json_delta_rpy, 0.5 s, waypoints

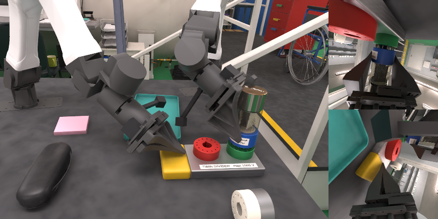R 416 63 32, 60 61 -51, 14 56 82, 0. L 438 189 73, 71 52 -47, -59 81 0, 55. Camera 803 -111 348, -84 28 -46, 29 96 5

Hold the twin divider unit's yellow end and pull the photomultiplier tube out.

{"right": {"position": {"x": 0.5, "y": -0.5, "z": -0.5}, "rotation": {"roll": -0.1, "pitch": 0.0, "yaw": -0.2}}, "left": {"position": {"x": 13.6, "y": 0.1, "z": 20.8}, "rotation": {"roll": 0.5, "pitch": -4.8, "yaw": 2.6}, "grip": 0.60}}
